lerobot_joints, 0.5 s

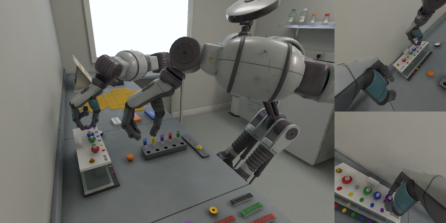R joints 112 0 -78 60 53 -70 47, 912 236 159, 0 1 -100, 96 27 0, 11, tips 21 36 153, 23 79 155, 9 55 79. L joints 140 83 -103 110 78 -65 30, 684 489 247, 0 0 -100, -100 0 0, 26, tips 22 -35 153, 34 -81 155, 9 -81 155. Torso joints 428. Base. Camera 703 1021 544, -15 -90 -40, -99 16 1
{"right_j1.pos": 111.6, "right_j2.pos": -0.2, "right_j3.pos": -78.0, "right_j4.pos": 60.2, "right_j5.pos": 52.6, "right_j6.pos": -70.2, "right_j7.pos": 46.5, "right_grip.pos": 9, "right_thumb_x.pos": 21.4, "right_thumb_y.pos": 36.2, "right_thumb_z.pos": 153.0, "right_index_x.pos": 23.5, "right_index_y.pos": 79.1, "right_index_z.pos": 154.8, "right_middle_x.pos": 8.8, "right_middle_y.pos": 55.5, "right_middle_z.pos": 78.6, "left_j1.pos": 140.1, "left_j2.pos": 82.8, "left_j3.pos": -102.9, "left_j4.pos": 110.5, "left_j5.pos": 77.7, "left_j6.pos": -65.0, "left_j7.pos": 30.4, "left_grip.pos": 22, "left_thumb_x.pos": 21.7, "left_thumb_y.pos": -34.7, "left_thumb_z.pos": 152.9, "left_index_x.pos": 33.6, "left_index_y.pos": -81.2, "left_index_z.pos": 154.7, "left_middle_x.pos": 9.1, "left_middle_y.pos": -81.0, "left_middle_z.pos": 154.8, "t1.pos": 428.2, "forward.pos": 0.0, "left.pos": 0.0, "turn_left.pos": 0.0}

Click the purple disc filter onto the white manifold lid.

{"right_j1.pos": 110.9, "right_j2.pos": 0.0, "right_j3.pos": -78.3, "right_j4.pos": 60.9, "right_j5.pos": 51.9, "right_j6.pos": -70.0, "right_j7.pos": 47.2, "right_grip.pos": 0, "right_thumb_x.pos": 22.6, "right_thumb_y.pos": 47.4, "right_thumb_z.pos": 150.1, "right_index_x.pos": 25.3, "right_index_y.pos": 67.0, "right_index_z.pos": 151.7, "right_middle_x.pos": 8.8, "right_middle_y.pos": 55.5, "right_middle_z.pos": 78.5, "left_j1.pos": 140.1, "left_j2.pos": 82.8, "left_j3.pos": -102.9, "left_j4.pos": 110.5, "left_j5.pos": 77.7, "left_j6.pos": -65.0, "left_j7.pos": 30.4, "left_grip.pos": 22, "left_thumb_x.pos": 21.8, "left_thumb_y.pos": -34.7, "left_thumb_z.pos": 152.9, "left_index_x.pos": 33.6, "left_index_y.pos": -81.2, "left_index_z.pos": 154.7, "left_middle_x.pos": 9.1, "left_middle_y.pos": -81.0, "left_middle_z.pos": 154.8, "t1.pos": 428.1, "forward.pos": -0.1, "left.pos": 0.1, "turn_left.pos": 0.0}
